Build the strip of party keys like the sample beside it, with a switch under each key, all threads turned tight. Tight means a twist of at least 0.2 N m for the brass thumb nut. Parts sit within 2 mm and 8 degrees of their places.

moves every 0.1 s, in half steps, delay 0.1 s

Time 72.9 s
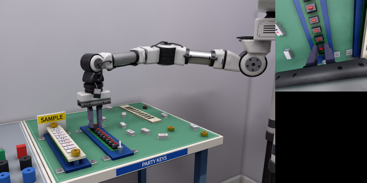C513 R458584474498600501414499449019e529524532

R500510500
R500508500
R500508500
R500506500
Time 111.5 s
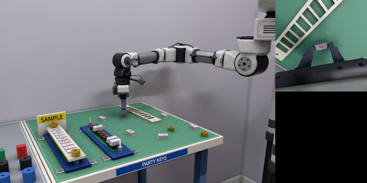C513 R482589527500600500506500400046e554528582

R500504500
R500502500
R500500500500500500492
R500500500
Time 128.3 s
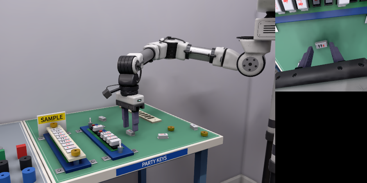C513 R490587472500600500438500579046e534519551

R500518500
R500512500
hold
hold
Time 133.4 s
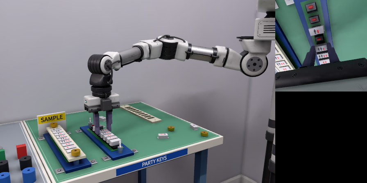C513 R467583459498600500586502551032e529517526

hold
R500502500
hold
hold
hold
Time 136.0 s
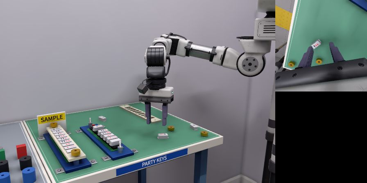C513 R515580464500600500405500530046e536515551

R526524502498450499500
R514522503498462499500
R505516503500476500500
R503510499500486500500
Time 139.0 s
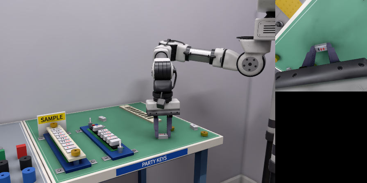C513 R519591463500600500400500492032e535522552

R495458502500528500500e504484502
R486458502501548498500
R469460500501566498500
R455466500501576498500
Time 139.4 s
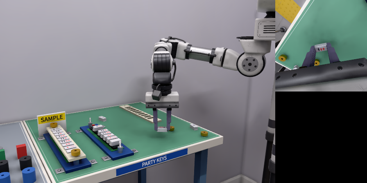C513 R518583464500600500401500511032e535518552

R444476500500580500500
R439486500502582501500
R437494499502582501500
R436498498500582500500
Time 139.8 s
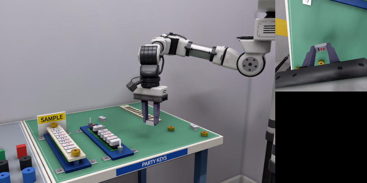C513 R507578464500600499423501563032e535514550

R435500500500582500500
R435500500503582499500
R435502500503582499500
R437502499502582501500
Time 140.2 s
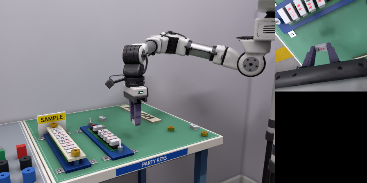C513 R494577464500600499471501596032e534513545

R436502501501582503500
R435502500502582501500
R435504500502582501500
R437504499502582501500
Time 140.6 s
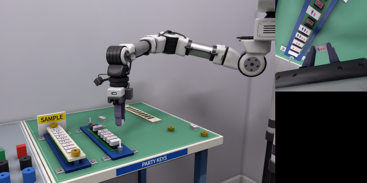C513 R480577464499600499530501595032e532512539

R442504499502574501500
R449506499500564500500
R462510500502550501500
R473510500502538501500
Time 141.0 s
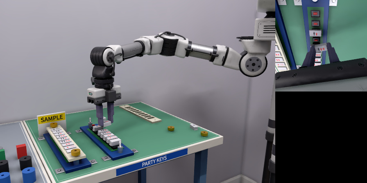C513 R468578464498600500575501566032e530514530

R487512500500522500500
R496512500500510500500
R500508500
hold
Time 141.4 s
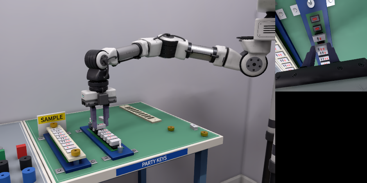C513 R464580464498600500586502551032e529515527

R500500500
hold
R500502500
R500506500
R499510502
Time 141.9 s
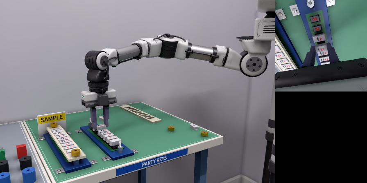C513 R464581464498600500586502551032e529515527

R499510502
R500510500
R500508500
R500508500
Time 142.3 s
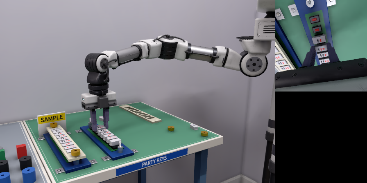C513 R464583464498600500586502551032e529516528

R500506500
R500506500
hold
hold
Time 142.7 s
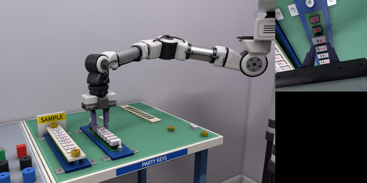C513 R464583464498600500586502551032e529517528

R502504501500500500511
hold
hold
hold
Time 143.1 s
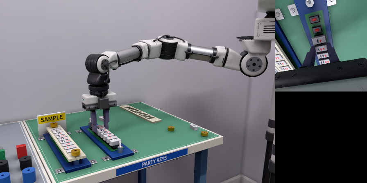C513 R464583464497600500586502551032e529517528

hold
R500500500
hold
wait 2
R500482500
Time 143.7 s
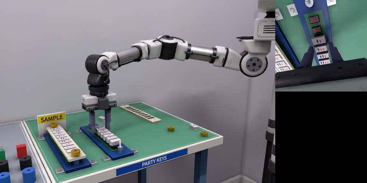C513 R464584464498600500586502551043e529517528

R508468502500496500500
R534468508500486500500
R562480516498474499503e514482561
R587488524498464499500
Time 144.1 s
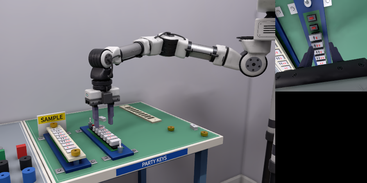C513 R469579465498600500582502557043e530514531

R601492527500458500500
R609496529500454500500
R611498530498454499500
R611498530499454497500
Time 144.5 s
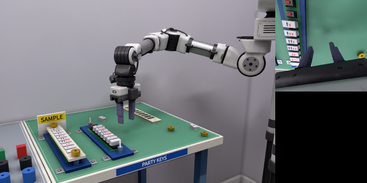C513 R490578471498600500562502579046e535509547

R611498530499454497500
R610498527500454500500
R611498530500454500500
R611498530501454498500
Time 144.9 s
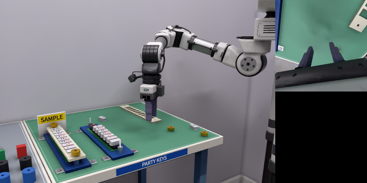C513 R513578477498600499533501594046e542506560

R609498529501454498500
R609500529501454498500
R607504528501454498500
R597512525501458498500
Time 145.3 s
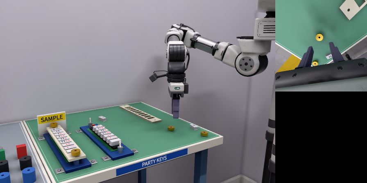C513 R536578483499600500500500600046e549504570

R581520521499464497500
R558528514498472499500e507522517
R537532508500480500500
R519526503501486498500
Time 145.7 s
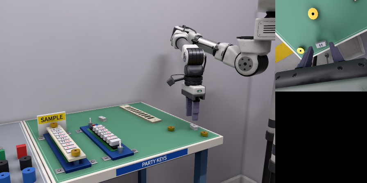C513 R551583486499600500477500597046e553506575

R506518501501492498500
R502510501500496500500
hold
hold
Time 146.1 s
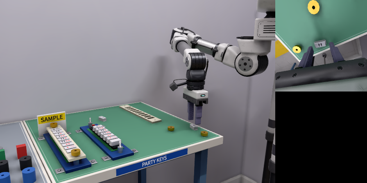C513 R552586487500600500471500596046e552508575

hold
R499506497
R498514495500502500500
R498522495
R499524497
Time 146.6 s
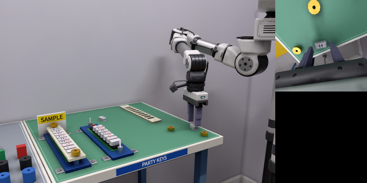C513 R552588486500600500472500596046e551508574

R500518500
R500510500
R500504500
R500502500
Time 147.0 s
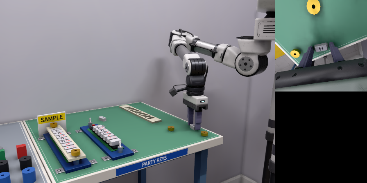C513 R552591486500600500472500596046e550510574

hold
R500500500500500500492
hold
hold
R500500500500500500492
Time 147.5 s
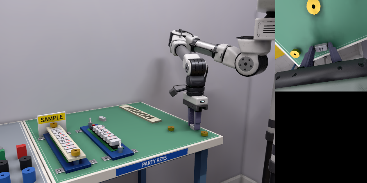C513 R552592486500600500472500596038e550510574

hold
R500500500500500500492
hold
hold
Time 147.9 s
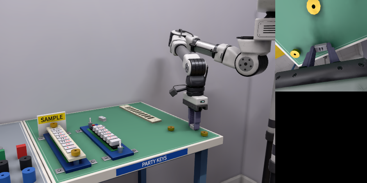C513 R552592486500600500472500596032e550510574

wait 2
R500482500500502500500
R497462501500506500500
R482446500500516500500
R462440496500526500500
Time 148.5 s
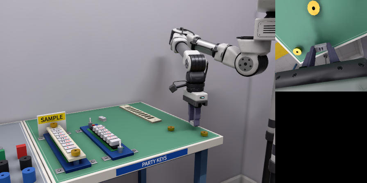C513 R552586486500600500475500597032e551508574

R427450489498536499500
R399468486500542500500
R385486484500546500500
R382496484500546500500
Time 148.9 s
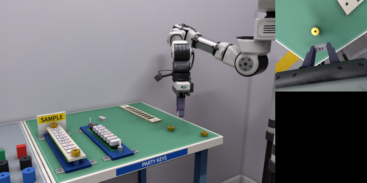C513 R535577484500600500502500600032e552504573

R380502484500544500500e467514463
R380504484500544500500
R380504484499546502500
R379504485501546503500
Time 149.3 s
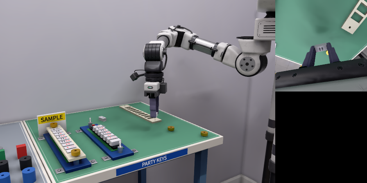C513 R510577481500600499534501594032e545506565

R379504485502546501500
R380504484502546501500
R380504484501546503500
R380506484501544503500
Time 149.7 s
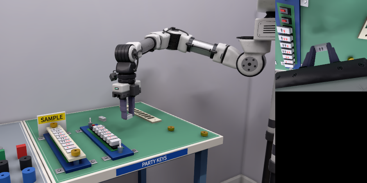C513 R485577478499600500563501578032e538508554

R390508486501540503500
R405510487502536501500
R427510489502528501500
R447514493501520503500
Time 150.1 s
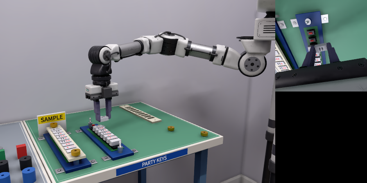C513 R464577475499600500582501557032e532513538

R471516496501512503500
R487516498
R496510498
hold
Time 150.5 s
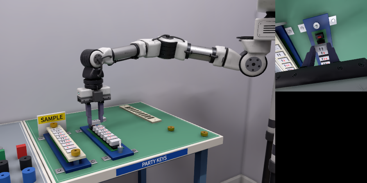C513 R458580474498600500586502551032e530516531

hold
hold
R501504503
R501508503
R502512501
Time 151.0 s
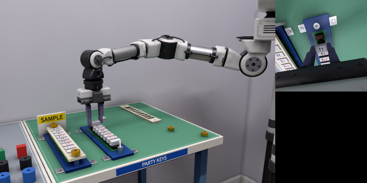C513 R458581475497600500586502551032e530517531

R500512500
R500510500
R500508500
R500508500
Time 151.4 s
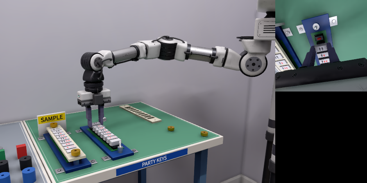C513 R458583475498600500586502551032e529518532

R500506500
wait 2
R500504500500500500511
hold
R500502500
hold
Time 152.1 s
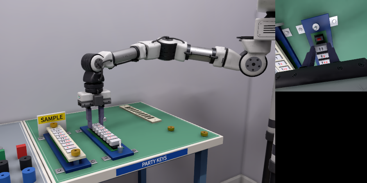C513 R458583475497600500586503551032e529518532

hold
hold
hold
hold
R500484500500498500500
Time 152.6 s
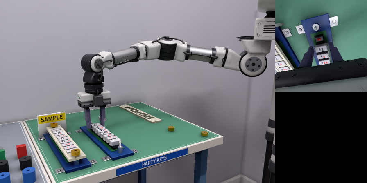C513 R458584475497600500586502551043e529518532

R500470504500492500500
R499470520500474500500
R500482536500454500500
R501492550498436499500
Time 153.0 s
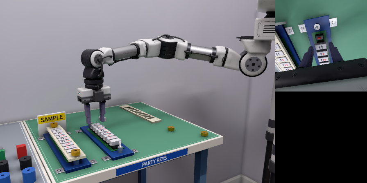C513 R458579476497600500581502558043e530516533

R503494560498424499500
R503496564497418501500
R500498565497418501500
R501500564498418499500
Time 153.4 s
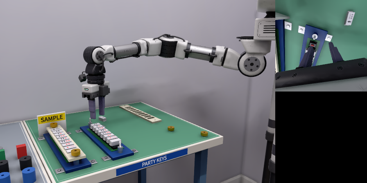C513 R459578488498600499542501591043e532516543

R501502564500418500500
R503504564500418500500
R502508562499420502500
R501514555499426502500
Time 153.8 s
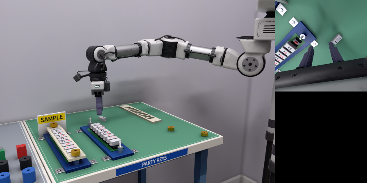C513 R459578502500600500484500599043e535518552

R501518546500436500500
R501520532500450500500
R502520519500462500500
R500516509500474500500
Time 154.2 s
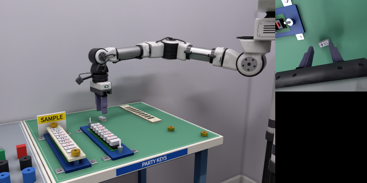C513 R460582511500600500442500581043e537520558

R500512504500486500500
R500506500500494500500
R500502500
hold
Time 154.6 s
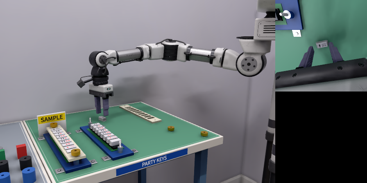C513 R460584513500600500432500573043e537522558

hold
R499508502
R500514504
R500522504500502500500
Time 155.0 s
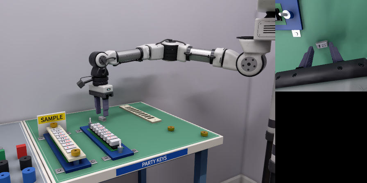C513 R459585513500600500432500573043e537522558

R501524503
R500520500
R498510499
R498504499
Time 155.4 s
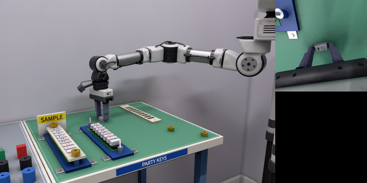C513 R459590513500600500432500573043e537524559

hold
R500500500500500500492
hold
hold
hold
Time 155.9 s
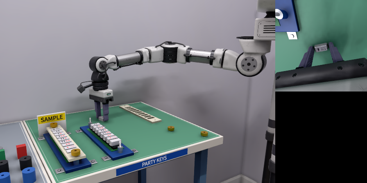C513 R459590513500600500432500573042e537525559

R500500500500500500492
hold
R500500500500500500492
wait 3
R499486502500502500500
R500470500500508500500
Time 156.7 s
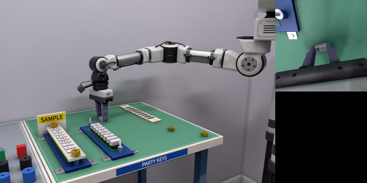C513 R459590513500600500432500573032e537525559

R500458496500528500500
R498458486500548500500
R497464471501566498500
R493468456501576498500
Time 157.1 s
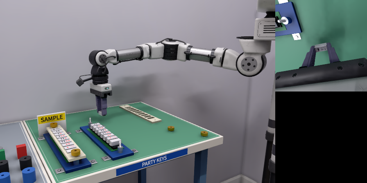C513 R459582512500600500447500585032e537521558

R493478444501580498500
R493486440500582500500
R494494438502582501500
R494498438502582501500
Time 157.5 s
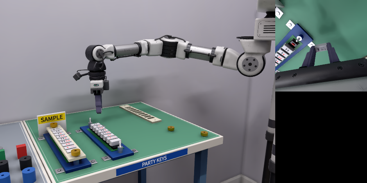C513 R458577501500600499501501600032e535517550

R494502438503582499500
R493504440501582498500
R493504444502574501500
R495506453502566501500
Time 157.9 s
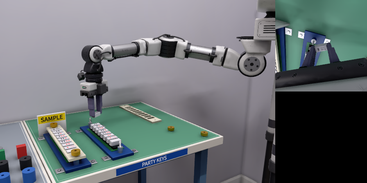C513 R456577489499600500557501582032e531516540

R496508464502552501500
R497508476500538500500
R498510486500522500500
R498512495
